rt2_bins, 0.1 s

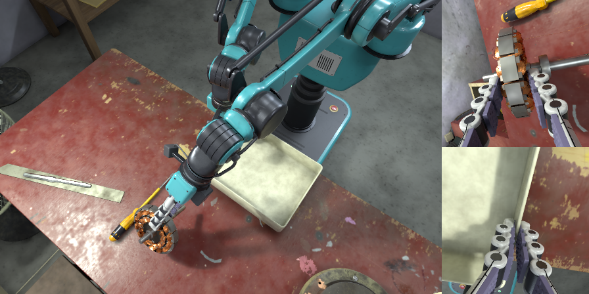R 615 -65 64, 0 -3 -100, -1 -100 3, 3. L 928 -5 156, 56 -21 -80, -82 1 -57, 32. Camera 999 207 830, -39 -28 -88, -59 80 0

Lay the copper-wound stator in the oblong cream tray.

0 128 128 127 129 128 129 255 122 131 137 121 135 136 205
